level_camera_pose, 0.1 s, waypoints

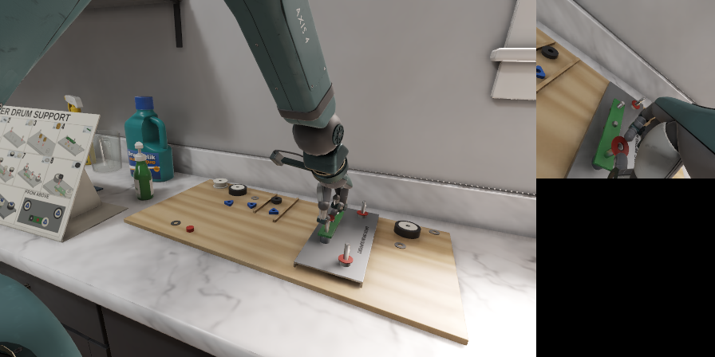R 143 285 545, 0 100 0, 65 -1 76, 11, tips 17 28 107, 18 64 108, 7 45 64. Base. Camera 362, 1 34 94, 100 -3 0
R536571386500600500565499576011t500500500i500500500m500500500 B500500500

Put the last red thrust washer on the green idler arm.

R535571386500600500564500577000t500504498i501494497m500500499
